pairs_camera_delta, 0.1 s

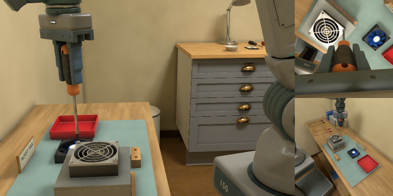R -154 -44 575, 2 95 32, -75 -20 63, 32. Camera 408, 0 -95 -30

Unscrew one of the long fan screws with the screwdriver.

position x=+0 y=+6 z=+2 rotation rx=+0.1 ry=+5.5 rz=+2.3 grip=-10
